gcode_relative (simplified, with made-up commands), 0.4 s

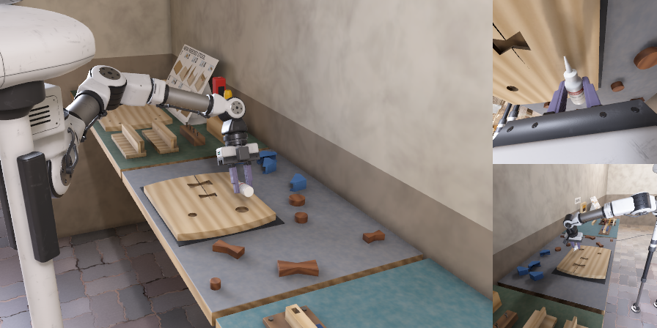R 813 -79 915, -23 -36 -90, 86 -51 -2, 29. Base. Camera -303 -833 1535, 77 51 -38, 56 -83 2

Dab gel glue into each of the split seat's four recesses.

G91 G1 X-50.5 Y-42.7 Z12.5 A-24.5 B13.5 C-9.3 S25.3
